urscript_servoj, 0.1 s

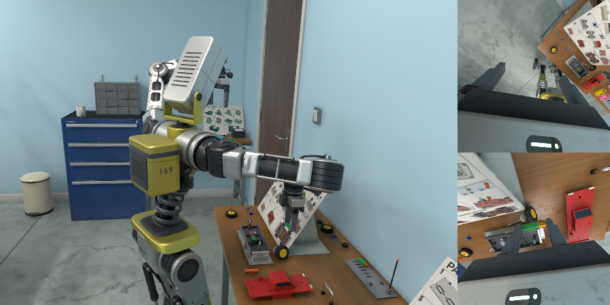R joints 97 68 -114 126 -99 75 -92, 337 -263 154, 0 0 -100, -48 -88 0, 49. L joints -23 141 40 78 134 -103 21, 420 312 519, 0 0 -100, 0 -100 0, 110. Torso joints 462. Base. Camera -521 -960 721, 60 75 -27, 79 -62 4
servoj([1.6851, 1.1795, -1.9846, 2.2048, -1.7199, 1.3012, -1.6060]) # right
rq_move(141) # right
servoj([-0.3996, 2.4569, 0.6986, 1.3628, 2.3456, -1.7952, 0.3751]) # left
rq_move(0) # left
set_torso([0.462])
set_base([0.000, 0.000, 0.0000])

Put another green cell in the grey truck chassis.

servoj([1.6756, 1.0197, -2.0198, 2.2438, -1.7518, 1.2555, -1.4033]) # right
rq_move(165) # right
servoj([-0.3992, 2.4603, 0.7001, 1.3546, 2.3476, -1.8009, 0.3722]) # left
set_torso([0.460])
